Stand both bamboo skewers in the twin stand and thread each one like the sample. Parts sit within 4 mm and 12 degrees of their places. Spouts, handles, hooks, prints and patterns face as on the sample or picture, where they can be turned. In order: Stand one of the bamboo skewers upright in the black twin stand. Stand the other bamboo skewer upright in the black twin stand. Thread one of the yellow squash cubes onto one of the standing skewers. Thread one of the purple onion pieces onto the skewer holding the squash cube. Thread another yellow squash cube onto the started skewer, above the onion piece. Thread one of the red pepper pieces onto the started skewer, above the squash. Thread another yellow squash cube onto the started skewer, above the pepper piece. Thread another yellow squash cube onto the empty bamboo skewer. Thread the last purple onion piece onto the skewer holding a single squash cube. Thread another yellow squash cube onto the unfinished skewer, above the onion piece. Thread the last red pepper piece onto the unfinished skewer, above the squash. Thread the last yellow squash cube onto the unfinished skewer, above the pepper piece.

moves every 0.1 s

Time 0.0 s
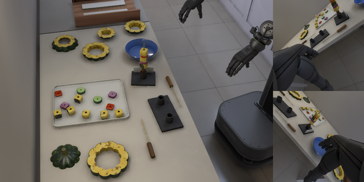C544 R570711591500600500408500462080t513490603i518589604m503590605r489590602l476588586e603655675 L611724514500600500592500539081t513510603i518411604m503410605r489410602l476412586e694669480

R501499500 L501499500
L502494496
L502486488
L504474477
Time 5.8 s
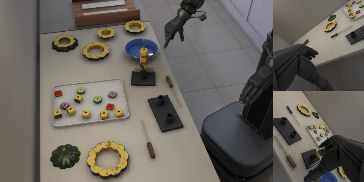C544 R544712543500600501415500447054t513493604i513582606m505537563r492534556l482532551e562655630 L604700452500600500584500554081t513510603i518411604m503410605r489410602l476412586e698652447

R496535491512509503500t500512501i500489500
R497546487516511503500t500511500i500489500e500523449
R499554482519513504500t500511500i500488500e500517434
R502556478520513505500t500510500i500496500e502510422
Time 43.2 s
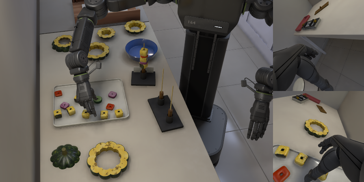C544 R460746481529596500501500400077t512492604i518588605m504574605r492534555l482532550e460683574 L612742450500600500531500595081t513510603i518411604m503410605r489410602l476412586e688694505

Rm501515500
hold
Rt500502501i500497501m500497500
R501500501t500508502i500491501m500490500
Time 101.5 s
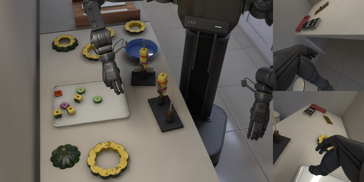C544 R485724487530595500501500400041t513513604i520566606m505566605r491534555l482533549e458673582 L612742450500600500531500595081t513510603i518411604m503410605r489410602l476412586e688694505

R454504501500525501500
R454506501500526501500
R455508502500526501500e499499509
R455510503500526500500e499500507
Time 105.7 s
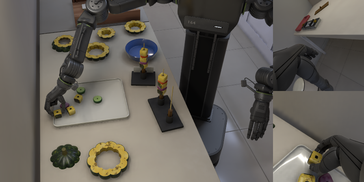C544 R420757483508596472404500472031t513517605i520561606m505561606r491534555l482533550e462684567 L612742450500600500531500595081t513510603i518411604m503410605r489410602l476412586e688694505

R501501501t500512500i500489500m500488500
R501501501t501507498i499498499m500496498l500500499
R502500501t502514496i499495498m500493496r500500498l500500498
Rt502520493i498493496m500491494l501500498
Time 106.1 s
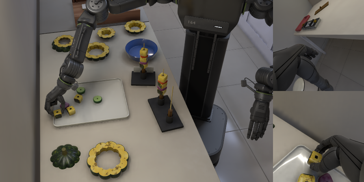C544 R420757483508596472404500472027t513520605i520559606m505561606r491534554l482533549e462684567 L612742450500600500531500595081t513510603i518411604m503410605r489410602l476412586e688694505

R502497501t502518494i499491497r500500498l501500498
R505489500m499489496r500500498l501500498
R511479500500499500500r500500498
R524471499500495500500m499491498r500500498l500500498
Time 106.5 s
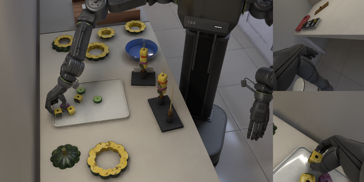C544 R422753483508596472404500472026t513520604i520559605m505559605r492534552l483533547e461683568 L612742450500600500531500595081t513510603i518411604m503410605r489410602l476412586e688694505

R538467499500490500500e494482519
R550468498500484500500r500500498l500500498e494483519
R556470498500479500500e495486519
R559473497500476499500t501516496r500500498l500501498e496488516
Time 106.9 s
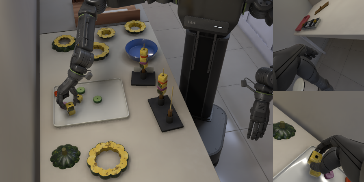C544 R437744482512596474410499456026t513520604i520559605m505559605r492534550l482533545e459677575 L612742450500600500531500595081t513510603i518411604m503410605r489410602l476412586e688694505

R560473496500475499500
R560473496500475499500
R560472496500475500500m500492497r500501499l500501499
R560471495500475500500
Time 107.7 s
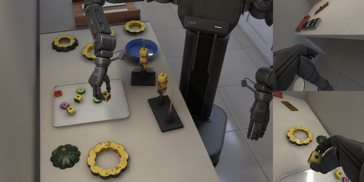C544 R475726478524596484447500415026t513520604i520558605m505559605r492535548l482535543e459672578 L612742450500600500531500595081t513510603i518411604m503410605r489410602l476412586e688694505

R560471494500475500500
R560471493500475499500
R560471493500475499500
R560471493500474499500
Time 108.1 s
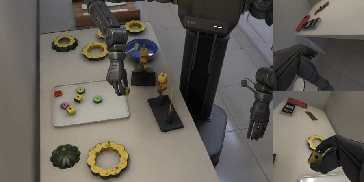C544 R494717476528596492472500404026t513520604i520558605m505559605r492535547l482535543e460668573 L612742450500600500531500595081t513510603i518411604m503410605r489410602l476412586e688694505

R559471493500474500500e508487473
R559472493500475500500e510487470
R559472493500475500500e512486468
R558473493500476499500e514487467
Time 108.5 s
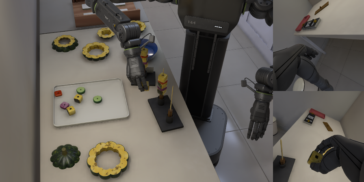C544 R513708473528596500500500400026t513520604i520558605m505559605r492535547l482535543e462664564 L612742450500600500531500595081t513510603i518411604m503410605r489410602l476412586e688694505

R554474494500477499500
R545478495500481499500
R534484497500486499500
R520490499500492499500
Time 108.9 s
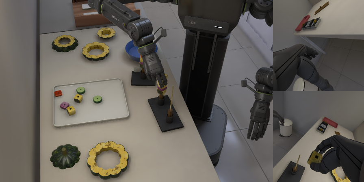C544 R527701472528596506521500402026t513520604i520558605m505559605r492535547l482535543e467661555 L612742449500600500531500595081t513510603i518411604m503410605r489410602l476412586e688694505

R510495500
hold
hold
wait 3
R499500502
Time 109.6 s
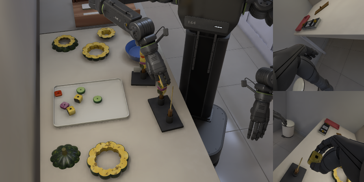C544 R529701471529596507523500403026t513520604i520558605m505559605r492535547l482535543e468661553 L612742449500600500531500595081t513510603i518411604m503410605r489410602l476412586e688694505

hold
hold
hold
R505500503t500518495i499490498r500501499
R512500504t500519494i499490497m500491497
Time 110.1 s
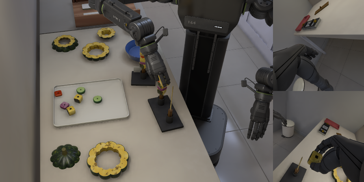C544 R529701472529596507523500403026t513520604i520558605m505559605r492536547l482535543e468661553 L612742449500600500531500595081t513510603i518411604m503410605r489410602l476412586e688694505

R518502505t501520494
R521503505
R518504505
R514505504
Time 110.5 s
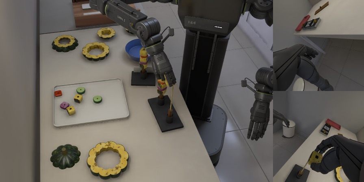C544 R535702473529596507523500403025t512520604i520558605m505559605r492536547l481535543e469661551 L612742449500600500531500595081t513510603i518411604m503410605r489410602l476412586e688694505

R509506503
R505507503
R502508502
R500509502
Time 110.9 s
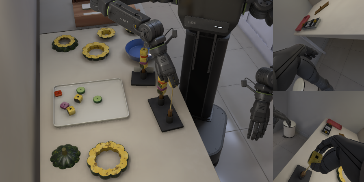C544 R537704473529596507523500403025t512520604i520558605m505559605r492536547l481535543e469661550 L612742449500600500531500595081t513510603i518411604m503410605r489410602l476412586e688694505

R500511501
R500513501
R500515501
R499516501
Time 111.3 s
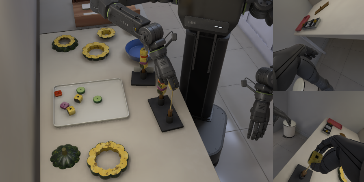C544 R537708473529596507523500403025t512520604i520558605m505559605r492536547l481535543e469663550 L612742450500600500531500595081t513510603i518411604m503410605r489410602l476412586e688694505

Re501502498
R499508501
Rt503520494
hold
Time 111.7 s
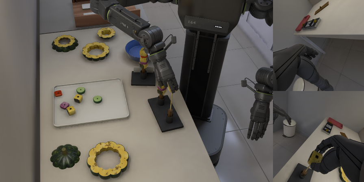C544 R537710473529595507523500403025t512520604i520558605m505559605r492536547l481535543e469663550 L612742450500600500531500595081t513510603i518411604m503410605r489410602l476412586e688694505

hold
R500509501
R500517501
R500527501
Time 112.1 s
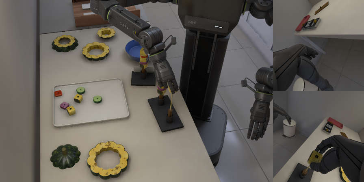C544 R537712473529596507523500403025t514520604i520558605m505559605r492536547l481535543e469664550 L612742450500600500531500595081t513510603i518411604m503410605r489410602l476412586e688694505

R500532501
R499536501
R500537501
R500538502
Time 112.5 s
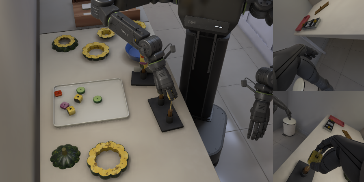C544 R537722473529596507523500403025t514520604i520558605m505558605r492536547l481535543e469669549 L612742450500600500531500595081t513510603i518411604m503410605r489410602l476412586e688694505

R500538502
R500538502e503515495
R500537501
R500533501
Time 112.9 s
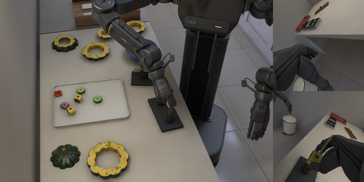C544 R537733473529595507523500403025t514520604i520558605m505558605r492536547l481535543e470674548 L612742450500600500531500595081t513510603i518411604m503410605r489410602l476412586e688694505

R500527502t500519494i498489497
R500518502
hold
hold
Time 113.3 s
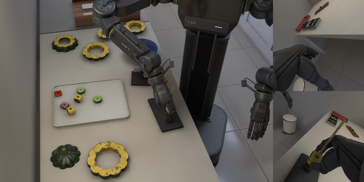C544 R537739473529595507523500403025t513520604i520558605m505558605r492536547l481535543e470677547 L612742450500600500531500595081t513510603i518411604m503410605r489410602l476412586e688694505

hold
R499502501500500501500t500510498i500495499m500496499
R499500501t501500500i500500501m500500501
R499499501t500499500i500501500m500501500
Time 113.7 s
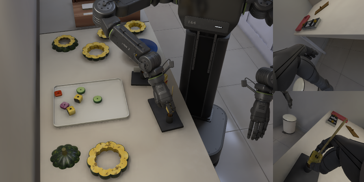C544 R537739473528596506523500403027t514519604i520559605m505559605r492536547l481535543e470677547 L612742450500600500531500595081t513510603i518411604m503410605r489410602l476412586e688694505

R499499501t500499500i500501500m500501500
R499498501t499499500i500502500m500502500
R498497501t500498500i500503500m500503500
R494492502t499491500i500509500m500509500r500499503l500499502
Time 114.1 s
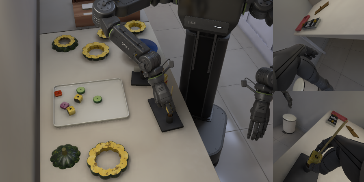C544 R537739473528596507523500403032t514517604i520561605m505562605r492536547l481535543e470676547 L612742449500600500531500595081t513510603i518411604m503410605r489410602l476412586e688694505

R485489504t499492500i500507500
R469490508500502500500i500505500m500505500r500498506l501498504
R452495513500505500500l500500503
R440503517500508500500r500500503l501499504e480498540
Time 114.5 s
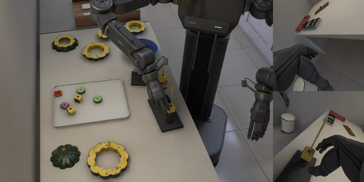C544 R529736475528596506521500402046t513510604i520569605m505569605r492534552l482534547e467675553 L612742449500600500532500595081t513510603i518411604m503410605r489410602l476412586e688694505

R434510520500511500500r500500502e481501544
R432513521500512500500e483502545
R432514521500513500500r500500502l500500501e486504544
R431513520500513500500e489504541
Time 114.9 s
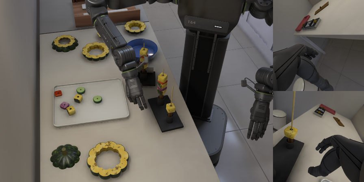C544 R507739481529596502508500400047t513509604i520569605m505569605r492534554l482533549e461675568 L612742450500600500532500595081t513510603i518411604m503410605r489410602l476412586e688694505

R431511519500513500500e492503537
R430510519500513500500e494502533
R430508518500513500500e496502529
R429506517500514501500e497502526
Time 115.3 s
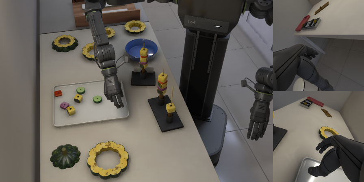C544 R485743487530595498494500400047t513509604i520569605m505569605r492534555l482533550e458676580 L612742450500600500532500595081t513510603i518411604m503410605r489410602l476412586e688693505

R429505516500514501500e498502522
R429504515500514501500e499502518
R429504515500513500500e499501512
R429504515500513500500
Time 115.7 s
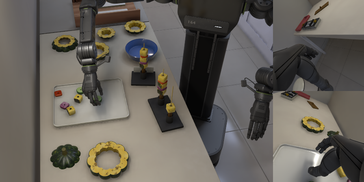C544 R462745491529596494479500402047t513509604i520569605m505569605r492534555l482533550e458677587 L612742450500600500531500595081t513510603i518411604m503410605r489410602l476412586e688694505

R429504515500513501500
R430504516500514501500
R430504516500513501500
R432504516500513501500
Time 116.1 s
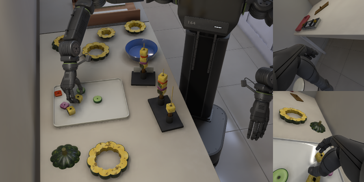C544 R439746496528595490465500406047t513509604i520569605m505569605r492534555l482533550e458678588 L612742450500600500531500595081t513510603i518411604m503410605r489410602l476412586e688694505

R436504514500512501500
R448504512500510501500
R461503509500508501500
R477501506
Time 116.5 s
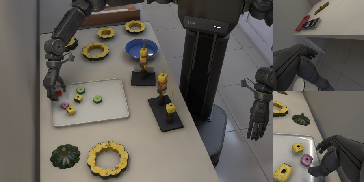C544 R420748500526596487454500411047t513509604i520569605m505569605r492534555l482533550e458681584 L612742450500600500531500595081t513510603i518411604m503410605r489410602l476412586e688694505

R489500503
R497499501500501500500
hold
hold
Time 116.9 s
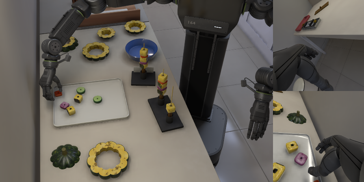C544 R417748501526596486452500412047t513509604i520569605m505569605r492534555l482533550e459682583 L612742450500600500531500595081t513510603i518411604m503410605r489410602l476412586e688694505

hold
R508505497
R515510493500501500500
R521519490
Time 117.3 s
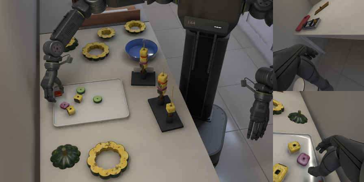C544 R419750499526596486452500412047t513509604i520569605m505569605r492534555l482533550e459682583 L612742450500600500531500595081t513510603i518411604m503410605r489410602l476412586e688694505

R522524489500502500500e502505492
R518525492e502506490
R512522495e502506490
R506514498
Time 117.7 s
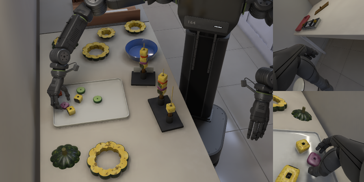C544 R425758496526596486451500413047t513509604i520569605m505569605r492534555l482533550e459683581 L612742450500600500531500595081t513510603i518411604m503410605r489410602l476412586e688694505

hold
hold
R501500501
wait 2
Rt500506500i500494500m500495500
R501501501t500512500i500489500m500489500
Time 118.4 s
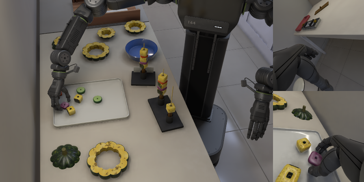C544 R425759496526596486450500413045t513510604i520568605m506568605r492534555l482533550e459684580 L612742450500600500531500595081t513510603i518411604m503410605r489410602l476412586e688694505

Rt500512500i500488500m500488500
R501502501t500511500i500488500m500488500
R501501501t500500499i500499500m500498500
R501501501500500500500t501508498i499497499m499498499r500500499l500500499
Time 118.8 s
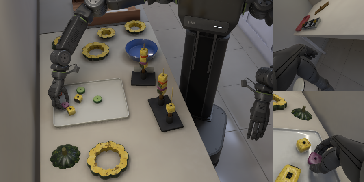C544 R425759496525596485450500413030t512516605i521559606m506559606r492534555l482533550e459684580 L612742450500600500531500595081t513510603i518411604m503410605r489410602l476412586e688694505

R501500501t502517496i498494498m499496498r500500497l500500498
R502498501t502521495i499491498m499493498l501500498
R505490500t502519495i499491497l501500498
R510480499500499500500t502520495i499488497m500490497r500500498l501500498
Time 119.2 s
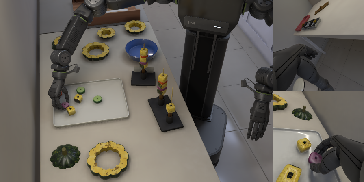C544 R425759496526596486450500413028t513519604i520559606m505560605r492534553l483533548e459684580 L612742450500600500531500595081t513510603i518411604m503410605r489410602l476412586e688694505

R524471495500497500500t501513497i499491498m500493498r500500498
R539466492500493500500r500500498l500500498
R552466488500488500500t501516496m499493498r499500498l500500498
R560467486500485500500t502518496i499490498m499492498r499500498
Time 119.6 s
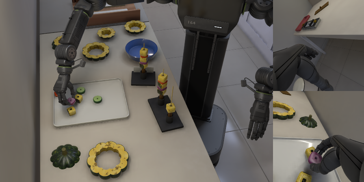C544 R433750494526596487454500411028t513518604i520559606m505560605r492534550l483533546e458678585 L612742450500600500531500595081t513510603i518411604m503410605r489410602l476412586e688694505

R563469486500483500500t502520495i498489497m500491497r500500498l500501498
R565469485500482500500r500501498e499487498
R565469485500481500500
R565469484500481499500i499489497l500501499
